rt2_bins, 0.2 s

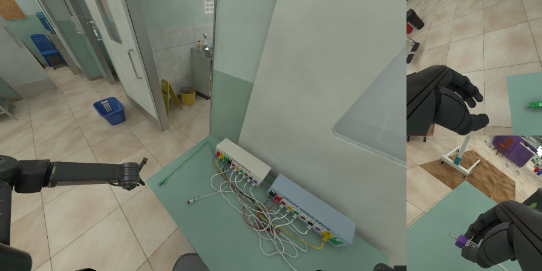R 2 -518 67, -15 -9 -98, -72 69 5, 8, tips 13 29 104, 19 49 105, 6 49 105, -9 35 47, -18 35 43. L 432 310 172, 9 -29 -95, -25 -93 26, 17, tips 13 -24 105, 20 -54 105, 5 -54 105, -8 -33 56, -18 -33 50. Base. Camera 133 -1 813, 70 0 -71, 1 -100 0

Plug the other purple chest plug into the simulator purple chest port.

0 141 131 131 128 127 152 255 128 128 128 128 128 128 128 128 128 128 128 128 128 128 128 128 128 128 128 128 128 202 128 128 128 128 128 128 128 128 128 128 128 128 128 128 128 128 128 128
